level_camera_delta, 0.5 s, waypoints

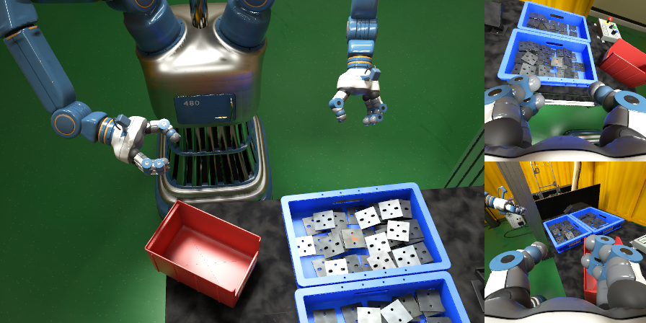R -172 790 602, 95 18 -25, -29 22 -93, 47, tips 0 -35 116, 15 34 118, -15 34 118. L 285 835 741, -7 56 -83, -95 -28 -11, 59, tips 0 41 113, 15 -40 114, -15 -40 114. Camera 1637, 0 81 59, 100 0 0

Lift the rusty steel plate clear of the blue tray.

R547493505529518503477t500515496i500487497m500487497 L494537414520470525496t500497498i500502499m500502499
